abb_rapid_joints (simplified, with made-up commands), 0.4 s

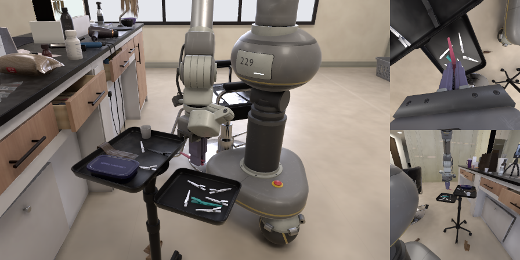R joints 0 76 18 78 -36 32 -54, 570 113 615, 0 0 -100, -100 0 0, 8. Torso joints 71. Camera 1016 514 993, -66 -61 -44, -68 74 0
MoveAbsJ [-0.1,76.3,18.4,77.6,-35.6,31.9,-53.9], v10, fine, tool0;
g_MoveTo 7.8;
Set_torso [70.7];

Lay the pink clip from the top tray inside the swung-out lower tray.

MoveAbsJ [-2.9,85.8,14.8,68.9,-31.1,28.9,-43.0], v200, fine, tool0;
g_MoveTo 5.1;
